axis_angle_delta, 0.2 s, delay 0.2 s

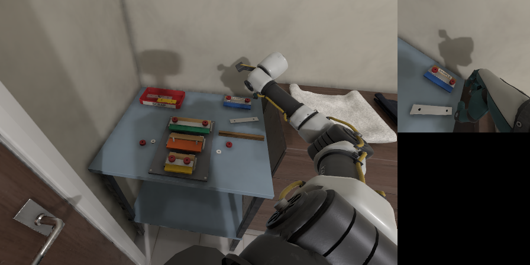R 445 -696 149, 7 -8 -99, 62 -77 11, 25, tips 17 19 106, 17 75 108, 6 44 74, -10 40 67, -21 39 60. Base. Head -39 44. Camera 65 -58 611, 53 -45 -71, -64 -77 1

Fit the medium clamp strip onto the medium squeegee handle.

position: 0.2 0.0 -0.1; rotation: -0.09 0.98 -0.16 0.2; gripper: 2.5; thumb: 0.0 0.0 0.0; index: 0.0 0.0 0.0; middle: 0.0 0.0 -0.1; ring: 0.0 0.0 -0.1; little: 0.0 0.0 0.0
base: -0.7 0.6 -2.6
head: 0.1 0.0
